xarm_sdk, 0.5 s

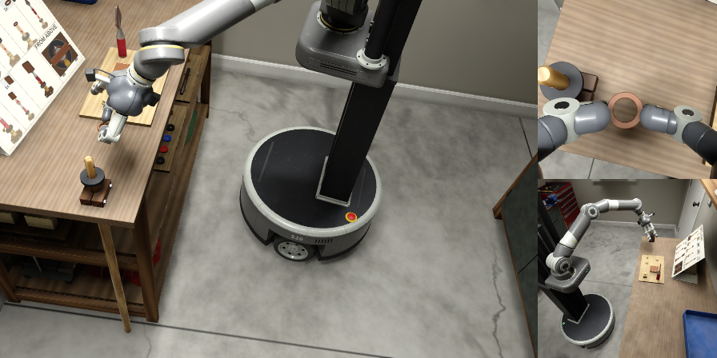R 518 679 1012, 49 15 -86, 36 -93 5, 23, tips 0 -26 158, 30 102 173, 0 20 160, -30 105 172. Base. Camera 30 1438 1914, 7 -63 -77, -96 -25 12
arm.set_servo_cartesian([517.7, 679.4, 1012.4, 176.9, -30.9, 22.6])
arm.set_gripper_position(127)
arm.move_thumb(0.0, -25.7, 158.2)
arm.move_index(30.3, 102.5, 172.9)
arm.move_middle(0.0, 20.4, 160.4)
arm.move_ring(-30.3, 105.3, 172.0)
base.move(0.0, 0.0, 0.0)

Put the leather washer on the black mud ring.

arm.set_servo_cartesian([518.4, 760.9, 1014.1, 177.4, -31.0, 39.4])
arm.set_gripper_position(46)
arm.move_thumb(0.0, -22.2, 156.8)
arm.move_index(30.3, 102.2, 173.1)
arm.move_middle(0.0, 14.5, 157.6)
arm.move_ring(-30.3, 110.7, 168.0)
base.move(0.2, 0.0, 0.0)
